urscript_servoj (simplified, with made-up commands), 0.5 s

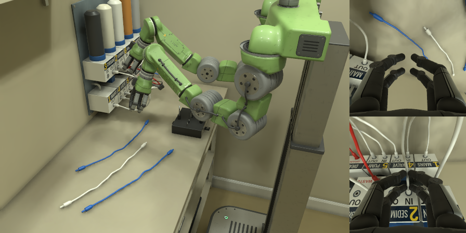R joints -5 21 55 55 134 126 49, 693 -155 1062, 50 1 -87, -1 100 0, 2, tips 19 -9 146, 18 8 146, -18 10 147, -18 -9 147. L joints -26 6 70 44 111 137 88, 582 35 980, 30 18 -94, -51 86 0, 11, tips 18 14 147, 18 -14 146, -18 -13 147, -18 13 146. Torso joints 686. Base. Camera 60 1121 1691, 25 -81 -54, -95 -31 1
right: servoj([-0.0842, 0.3589, 0.9658, 0.9638, 2.3319, 2.1960, 0.8552])
right: rq_move(251)
right: set_thumb([0.019, -0.009, 0.146])
right: set_index([0.018, 0.008, 0.146])
right: set_middle([-0.018, 0.010, 0.147])
right: set_ring([-0.018, -0.009, 0.147])
left: servoj([-0.4530, 0.0994, 1.2224, 0.7661, 1.9333, 2.3878, 1.5329])
left: rq_move(232)
left: set_thumb([0.018, 0.014, 0.147])
left: set_index([0.018, -0.014, 0.146])
left: set_middle([-0.018, -0.013, 0.147])
left: set_ring([-0.018, 0.013, 0.146])
set_torso([0.686])
set_base([0.000, 0.000, 0.0000])

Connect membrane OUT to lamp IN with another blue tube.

right: servoj([-0.0841, 0.3522, 0.9789, 0.9670, 2.3238, 2.2092, 0.8466])
right: rq_move(231)
right: set_thumb([0.018, -0.013, 0.146])
right: set_index([0.018, 0.015, 0.146])
right: set_middle([-0.018, 0.014, 0.146])
right: set_ring([-0.018, -0.014, 0.146])
left: servoj([-0.4440, 0.1033, 1.2168, 0.7644, 1.9393, 2.3863, 1.5318])
left: set_index([0.018, -0.013, 0.146])
left: set_middle([-0.018, -0.014, 0.147])
